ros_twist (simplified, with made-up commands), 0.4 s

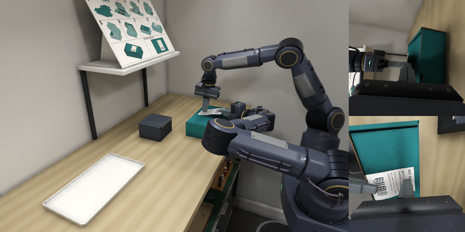R 565 -122 87, 7 0 -100, 100 -2 7, 0. L 480 -116 93, 89 -43 -14, -16 0 -99, 0. Base. Camera 233 865 528, 41 -81 -42, -89 -45 -1

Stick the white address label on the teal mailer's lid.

right_twist: {linear: {x: -0.002, y: 0.001, z: -0.020}, angular: {x: 0.00, y: 0.00, z: 0.00}}
right_gripper: {position: 0.000}
left_twist: {linear: {x: -0.001, y: 0.000, z: 0.000}, angular: {x: 0.00, y: 0.00, z: 0.00}}
left_gripper: {position: 0.015}
cmd_vel: {linear: {x: 0.000, y: 0.000}, angular: {z: 0.000}}
